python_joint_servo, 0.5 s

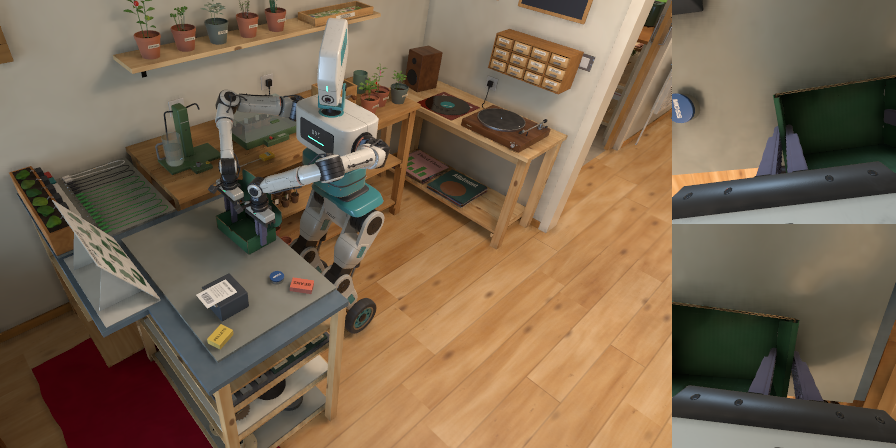R joints 107 21 -125 89 -74 65 59, 491 -132 41, 0 -6 -100, 2 -100 6, 27. L joints 108 14 -126 87 -69 62 64, 484 75 45, 0 1 -100, 3 -100 -1, 8. Torso joints 337. Base. Camera 1266 1283 1307, -54 -55 -63, -74 67 5
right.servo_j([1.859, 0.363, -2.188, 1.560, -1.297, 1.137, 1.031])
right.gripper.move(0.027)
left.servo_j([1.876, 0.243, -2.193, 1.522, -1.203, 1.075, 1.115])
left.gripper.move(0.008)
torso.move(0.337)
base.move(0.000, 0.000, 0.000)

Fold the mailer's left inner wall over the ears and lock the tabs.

right.servo_j([1.861, 0.423, -2.163, 1.578, -1.274, 1.118, 0.983])
right.gripper.move(0.026)
left.servo_j([1.877, 0.239, -2.197, 1.519, -1.205, 1.082, 1.115])
left.gripper.move(0.000)
